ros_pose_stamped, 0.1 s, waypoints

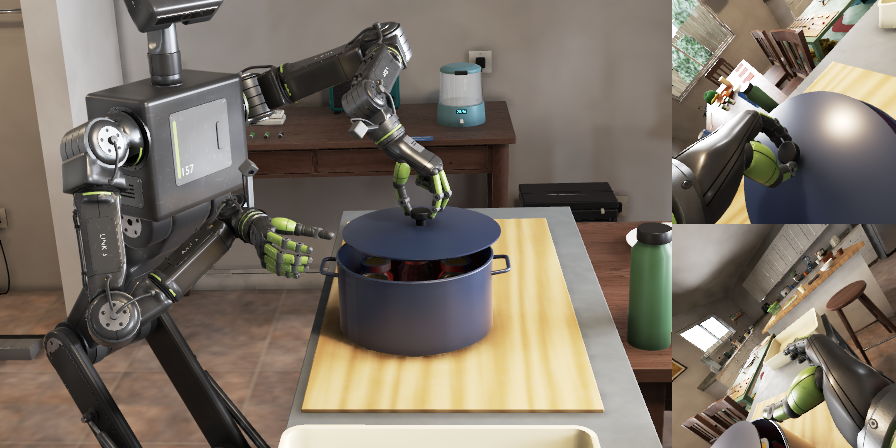R 473 -132 1028, 96 27 -11, 27 -96 5, 86, tips 15 -4 124, 21 97 125, 4 97 125, -12 98 121, -28 96 106. L 539 102 1029, 0 0 -100, -96 -29 0, 29, tips 15 -25 124, 24 -69 125, 6 -68 125, -10 -43 56, -22 -42 51. Base. Camera 1488 -1437 1634, -56 76 -33, 81 58 -5
right_pose: {position: {x: 0.4727, y: -0.1320, z: 1.0277}, orientation: {x: -0.736, y: -0.119, z: -0.663, w: 0.075}}
right_gripper: {position: 0.0861}
right_thumb: {thumb_x: 0.0150, thumb_y: -0.0037, thumb_z: 0.1242}
right_index: {index_x: 0.0212, index_y: 0.0974, index_z: 0.1250}
right_middle: {middle_x: 0.0039, middle_y: 0.0974, middle_z: 0.1251}
right_ring: {ring_x: -0.0121, ring_y: 0.0979, ring_z: 0.1213}
right_little: {little_x: -0.0277, little_y: 0.0962, little_z: 0.1061}
left_pose: {position: {x: 0.5387, y: 0.1017, z: 1.0288}, orientation: {x: -0.802, y: 0.597, z: 0.003, w: 0.000}}
left_gripper: {position: 0.0285}
left_thumb: {thumb_x: 0.0153, thumb_y: -0.0252, thumb_z: 0.1239}
left_index: {index_x: 0.0243, index_y: -0.0691, index_z: 0.1253}
left_middle: {middle_x: 0.0058, middle_y: -0.0685, middle_z: 0.1249}
left_ring: {ring_x: -0.0101, ring_y: -0.0434, ring_z: 0.0556}
left_little: {little_x: -0.0219, little_y: -0.0416, little_z: 0.0506}
base: {forward: 0.0000, left: 0.0000, turn_left: 0.000}

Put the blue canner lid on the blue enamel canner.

right_pose: {position: {x: 0.4725, y: -0.1319, z: 1.0280}, orientation: {x: -0.736, y: -0.124, z: -0.662, w: 0.074}}
right_thumb: {thumb_x: 0.0152, thumb_y: -0.0045, thumb_z: 0.1242}
right_index: {index_x: 0.0214, index_y: 0.0979, index_z: 0.1254}
right_middle: {middle_x: 0.0039, middle_y: 0.0979, middle_z: 0.1253}
right_ring: {ring_x: -0.0125, ring_y: 0.0987, ring_z: 0.1209}
right_little: {little_x: -0.0277, little_y: 0.0963, little_z: 0.1060}
left_pose: {position: {x: 0.5400, y: 0.0752, z: 1.0268}, orientation: {x: -0.791, y: 0.611, z: 0.003, w: 0.000}}
left_gripper: {position: 0.0141}
left_thumb: {thumb_x: 0.0173, thumb_y: -0.0512, thumb_z: 0.1159}
left_index: {index_x: 0.0220, index_y: -0.0543, index_z: 0.1212}
left_middle: {middle_x: 0.0057, middle_y: -0.0557, middle_z: 0.1200}
left_ring: {ring_x: -0.0102, ring_y: -0.0436, ring_z: 0.0554}
left_little: {little_x: -0.0214, little_y: -0.0411, little_z: 0.0513}
base: {forward: 0.0002, left: 0.0003, turn_left: 0.000}
